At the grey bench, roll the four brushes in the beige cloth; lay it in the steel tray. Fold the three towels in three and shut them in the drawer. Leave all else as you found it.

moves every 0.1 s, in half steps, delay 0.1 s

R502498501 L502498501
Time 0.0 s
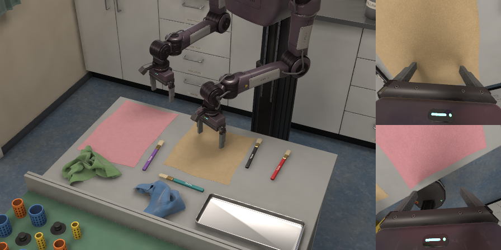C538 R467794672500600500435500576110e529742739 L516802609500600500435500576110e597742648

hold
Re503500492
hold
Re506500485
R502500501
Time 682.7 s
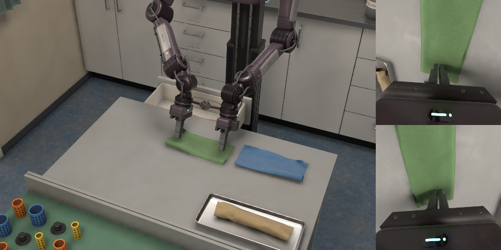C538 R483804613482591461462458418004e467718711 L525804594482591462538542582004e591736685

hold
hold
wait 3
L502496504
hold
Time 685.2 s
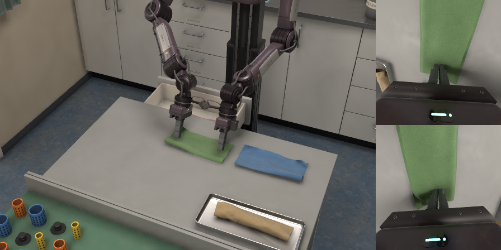C538 R483805616482590461462457418004e465719713 L524805597482590461538543582004e592736686

R494508526 L498510529
R494510531 L497512531
R492512534 L495512537502502499500
R492512539 L494514540
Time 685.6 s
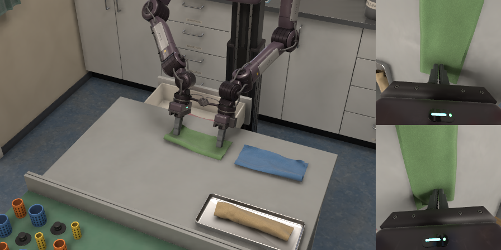C538 R482805620482590461462457418003e462720717 L523805601482590461537543582004e593737688

R491514542 L495516541
R490516544 L495518544
R489518547 L495520549
R489520550 L496520550
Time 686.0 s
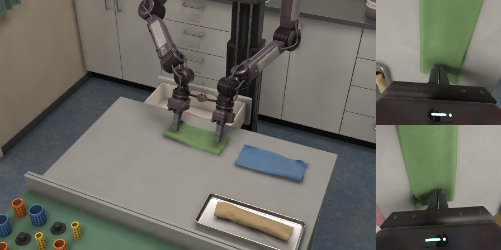C538 R481805627482590460462456418003e457721724 L522805609481590460538544582003e596738692

R490522551 L496522550
R490522551 L496524550
R490524551 L496524550
R489524550 L496526550
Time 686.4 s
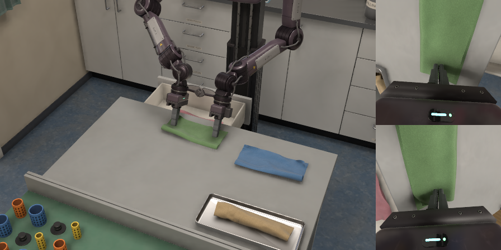C538 R479805636482590460462456419002e452721731 L520805617481590460538544581003e599739695

R489526550 L497526548
R489526547 L498526547
R490526544 L499526544
R492526543 L500526541
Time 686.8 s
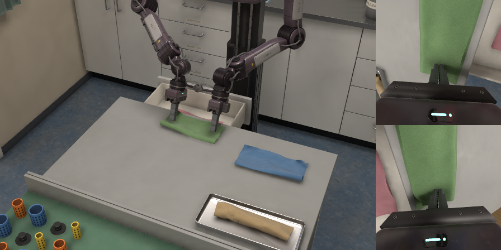C538 R478805644482590459462455419002e448720737 L518805625481590460538545581002e601739697

R493524541506500499500 L501524538
R494524538 L501524536
R493524533 L502522533
R495522532 L502522529
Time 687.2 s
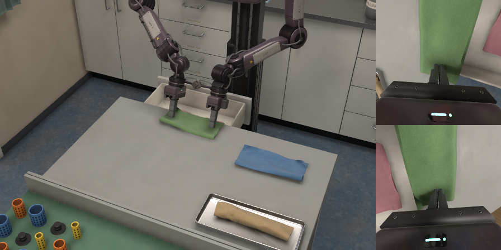C538 R477805649482590460462456419002e446720741 L517805631481590460538544581002e603740699

R494522531 L503520526
R497520527 L503520526
R496520525 L504518523
R497518520
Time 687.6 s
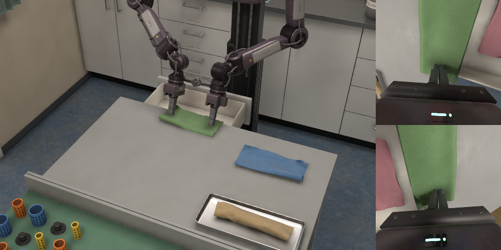C538 R476805653482590460462456419002e444719744 L517805635481590460538544582003e604740699

R499516514 L505516513
R500514512 L506514511
R500512512 L505512509
hold
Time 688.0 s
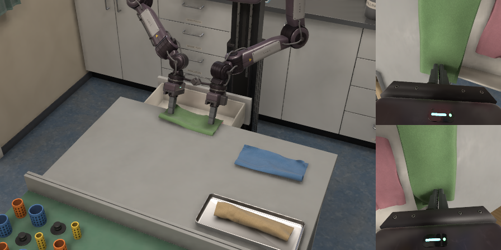C538 R476805655482590461462457418003e443719745 L517805636481590461538544582003e605740700

hold
R503512514 L507512512
R505512518 L510512517
R505506518500500500500 L511506517499500498500
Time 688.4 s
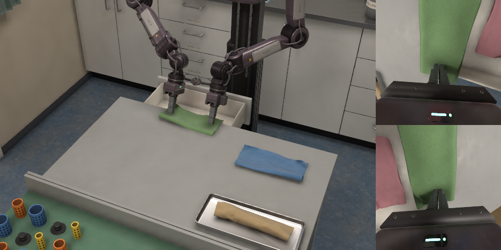C538 R476805655482590461462457418003e443718746 L517805637481590461538543582003e605740700

R505498513498500501506 L509498511497500499506
R505486509497500504500 L506484506498500501500
R505474504496500505511 L505472504497500502511
R508476510490500506500 L508476510490500506500
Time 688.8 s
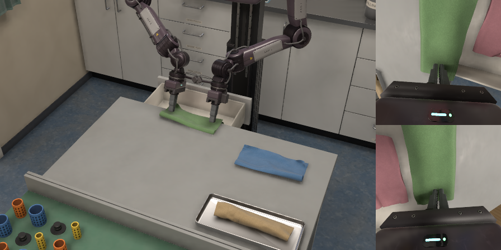C538 R477804658481590460462456419005e442718748 L518803639481590460538544581004e608739700

R513486520485500506509 L511486519483500507520
R519492535482500508500 L518492536482500508500
R522494545478500510510 L522494545480500509509
R523496546478500510500 L523498546480500509500
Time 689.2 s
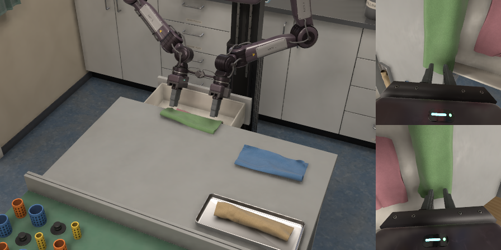C538 R479800662477584451465446424024e438714749 L520799643477584451536554576024e616737697

R521500541480500509514 L521502541480500509515
R515516535478500510500 L517516534478500510500
R510528526478502510514 L512528525478500510515
R506530515482502510500 L508530514482500510500
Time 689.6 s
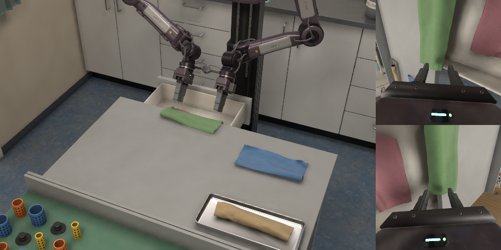C538 R483801671472574438469432433048e438712743 L525801652472573438531568566048e621736698

R502528504486500508515 L502528504488500507514
R496524489e519514485 L496524489493500504500
R490518478 L490518478
R492508482 L493510483
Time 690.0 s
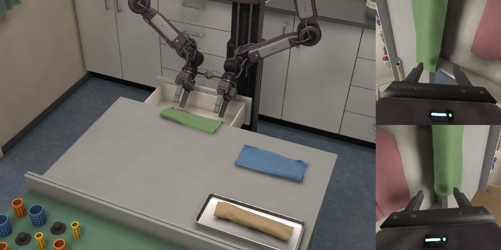C538 R483807672468565431473424441076e444717737 L525807652468565431528576559076e619737700

L497502495
R502498504
hold
hold
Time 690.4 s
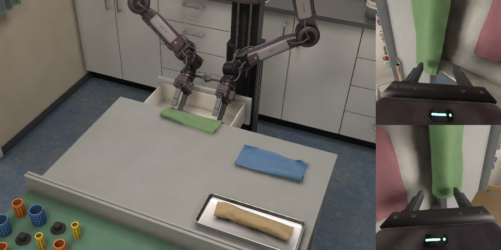C538 R482808669468565432473424440076e444717737 L524808650468565431527576559076e618737699

hold
L502502499
hold
R501500502498500501500
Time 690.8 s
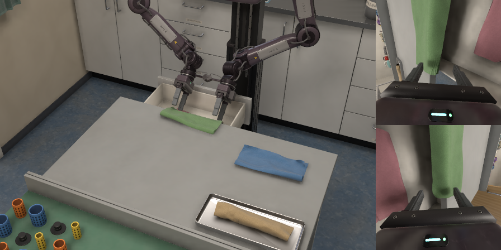C538 R482808669468565432473424440076e444717737 L524808650468565431528576559076e618737699

hold
hold
hold
R499502489500500500514 L497500490500500500508
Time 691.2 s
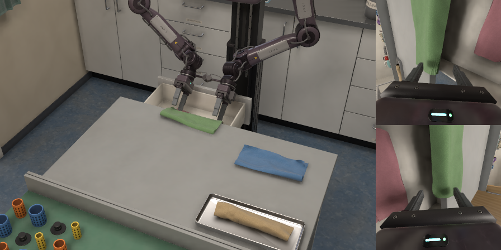C538 R482808669468565431473424441076e444717737 L524808650468565431528576559076e618737699

R495506478499500498529 L491500480497500499516
R492508473 L489498476
R490506474498500501528 L489500476500500500517
R491500475 L489498476
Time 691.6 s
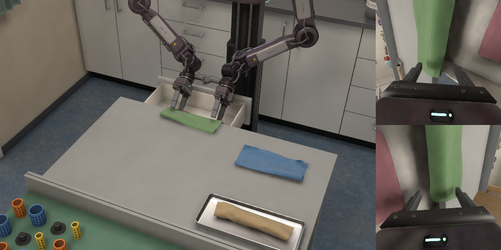C538 R481810665468565431472424441093e445717737 L522808646468564430528576558090e616737698

R488498475 L490498478
R488498475 L490498478
R488500475 L490498478
R488498475 L489498476
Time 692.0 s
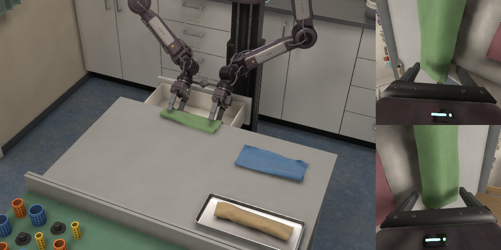C538 R479810660468564430473423442107e445717736 L520808642468565431528576558093e614738696

R489498476 L490498478
R494498485 L495498487
hold
hold
